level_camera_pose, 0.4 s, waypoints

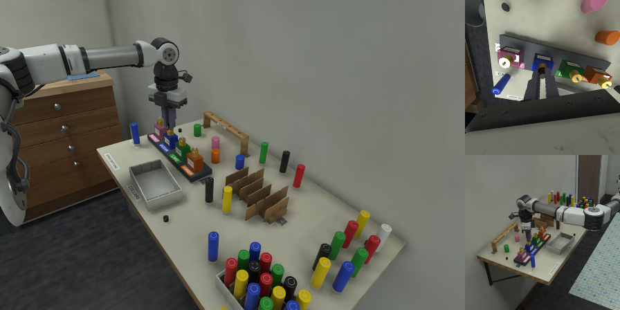R -178 412 768, 0 100 0, 91 0 -41, 12. Base. Camera 521, 4 56 83, 100 -7 0
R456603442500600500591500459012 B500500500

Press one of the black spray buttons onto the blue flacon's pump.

R456603442500600500591500459031
